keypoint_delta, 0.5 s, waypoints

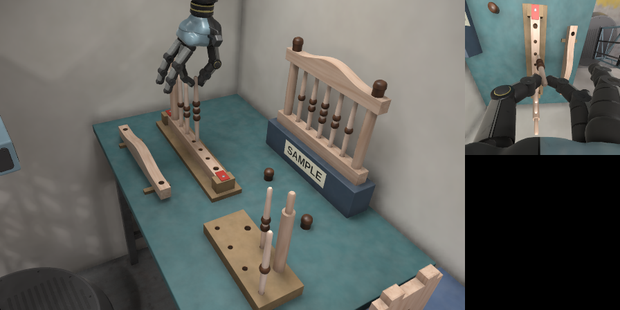R -80 456 983, -8 100 -4, -88 -9 -47, 4, tips 0 -12 174, 30 95 176, 0 15 176, -30 95 176. Base. Camera 758, 3 59 81, 100 -4 0

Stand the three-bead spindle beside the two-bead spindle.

R484511550495499499503500503t500531481i500500500m500452468r500500500 B500500500
